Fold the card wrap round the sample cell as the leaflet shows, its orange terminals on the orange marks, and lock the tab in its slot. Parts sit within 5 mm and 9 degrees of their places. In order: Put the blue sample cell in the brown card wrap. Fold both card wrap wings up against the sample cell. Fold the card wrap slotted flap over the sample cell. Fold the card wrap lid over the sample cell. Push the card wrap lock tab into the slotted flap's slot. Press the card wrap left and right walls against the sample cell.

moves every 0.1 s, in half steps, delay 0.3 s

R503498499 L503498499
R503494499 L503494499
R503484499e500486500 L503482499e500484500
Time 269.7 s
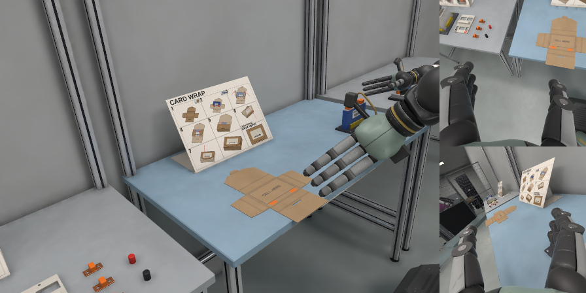C525 R652608594405507468472532591126t500425645i523574647m500574647r477574647e777629577 L549587402440573533562516577126t500576645i523426647m500426647r477426647e609492435

R503470499e500468500 L504468500e500468500
R504456500e500458500 L504454500e499458502
R504448500e498458503 L504446500e502454504
R502448501e497458505 L503448499e503454502
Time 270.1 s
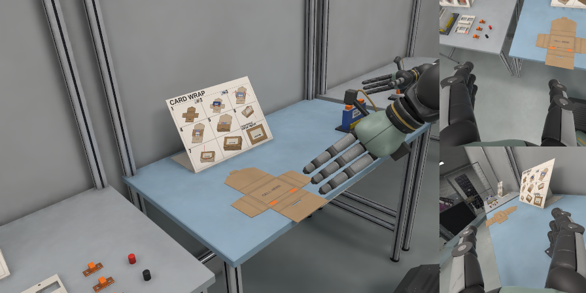C525 R652604594405507469472532591126t500425645i523574647m500574647r477574647e777625577 L549583402440573533562517577126t500576645i523426647m500426647r477426647e609489435

R502456501e499458502 L503454499e500458500
R503456499e500458500 L503454499e500458500
R504458498e500460500 L503458499e500460500
R503458499e500460500 L503458499e500460500
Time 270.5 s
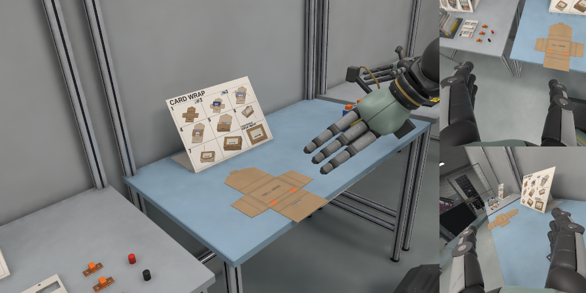C525 R652595594405507469472532591126t500425645i523574647m500574647r477574647e777618578 L549574402440573533562516577126t500576645i523426647m500426647r477426647e609481436

R503460499e500460500 L504460500e499462502
R503460499e500460500 L504458500e499460502
R504460500e500460500 L503458499e500460500
R504462500e499460497 L503462499e498462499
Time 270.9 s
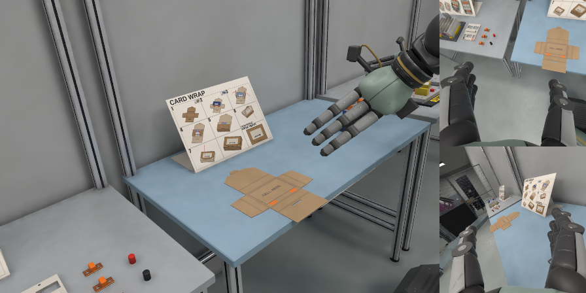C525 R652585594405507469472532591126t500425645i523574647m500574647r477574647e777607578 L549564402440573533562516577126t500576645i523426647m500426647r477426647e609470436

R503472499e502462494 L504472500e495466497
R503486499e500478496 L504486500e494482498
hold
hold
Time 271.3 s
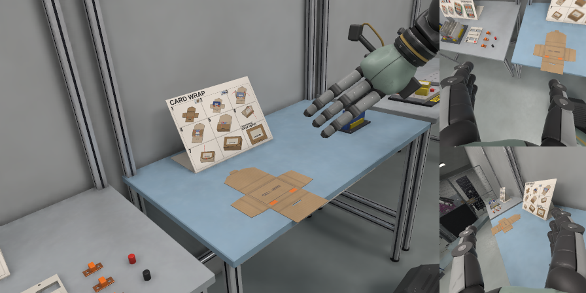C525 R652578594405507469472532591126t500425645i523574647m500574647r477574647e777600577 L549557402440573533562517577126t500576645i523426647m500426647r477426647e609463436

hold
hold
hold
B501503500
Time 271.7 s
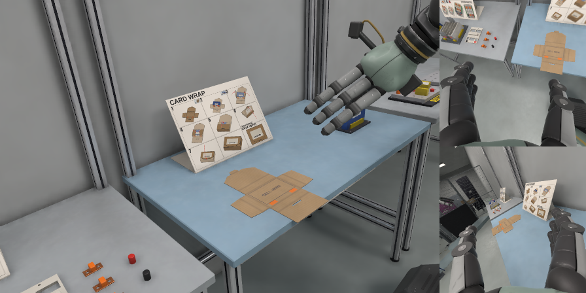C525 R652577594405507469472532591126t500425645i523574647m500574647r477574647e777598577 L549556402440573533562516577126t500576645i523426647m500426647r477426647e609461436

B503510499
B505518498
B508526498
B510534498
B512541497
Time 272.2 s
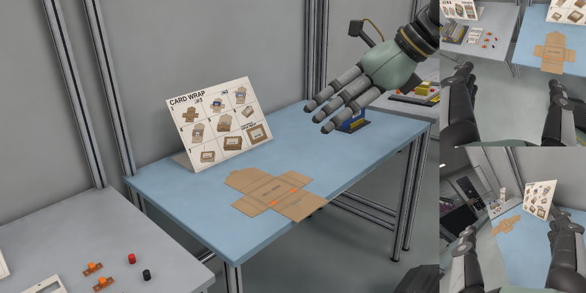C525 R651577593405507469472532591126t500425645i523574647m500574647r477574647e774598575 L547555402440573533562517576126t500576645i523426647m500426647r477426647e605461434

L496502495 B514546496
B516552495
B517556495
B518559495
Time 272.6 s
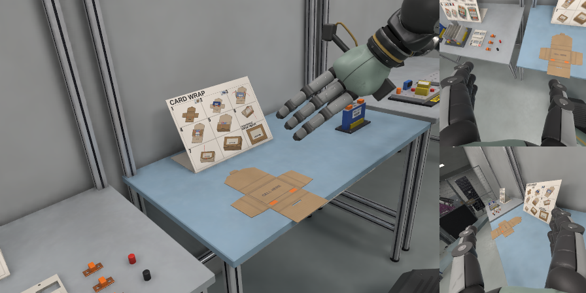C525 R638577588405507469473532591126t500425645i523574647m500574647r477574647e763598569 L534556397440573533563517576126t500576645i523426647m500426647r477426647e594461429

B519564495
B519564494
B519565494
B519565494
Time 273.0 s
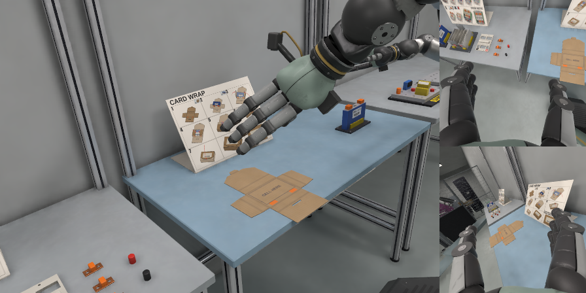C525 R614577576405507471475532591126t500425645i523574647m500574647r477574647e735598554 L506555387441573534564517575126t500576645i523426647m500426647r477426647e563461417

B519563495
B518559495
B516555495
B515552496
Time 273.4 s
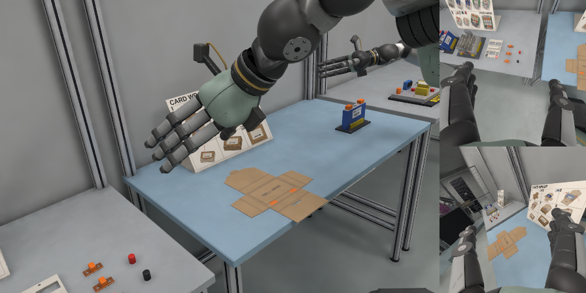C525 R589577564404507473476532592126t500425645i523574647m500574647r477574647e710598540 L478556377442573535565516574126t500576645i523426647m500426647r477426647e536461407

B514546497
B512540497
B510532497
B508525497
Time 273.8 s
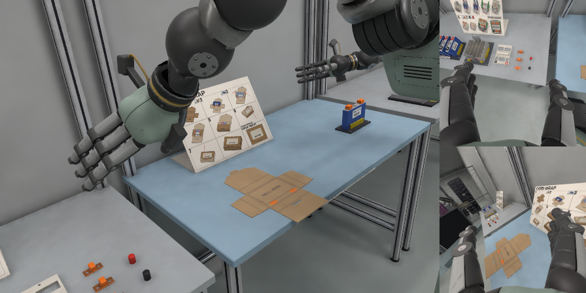C525 R570577556404508474477532592126t500425645i523574647m500574647r477574647e695598532 L457556370442573536566516573126t500576645i523426647m500426647r477426647e519461400

B505517498
B502509499
hold
hold
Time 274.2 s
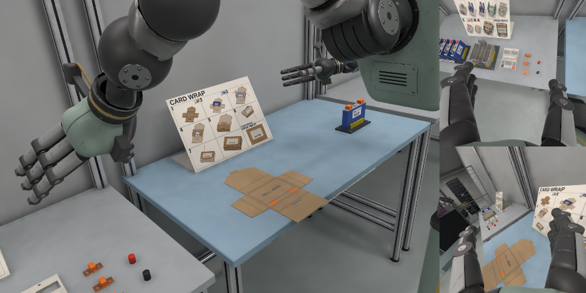C525 R556577550404508475478532592126t500425645i523574647m500574647r477574647e680598524 L441556365443573537567516572126t500576645i523426647m500426647r477426647e503461395

hold
hold
hold
hold
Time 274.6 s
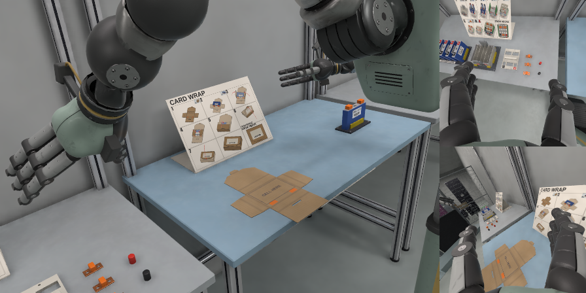C525 R556577550403507475478532592126t500425645i523574647m500574647r477574647e679598524 L440556365443573537567516572126t500576645i523426647m500426647r477426647e502461394

hold
hold
hold
hold
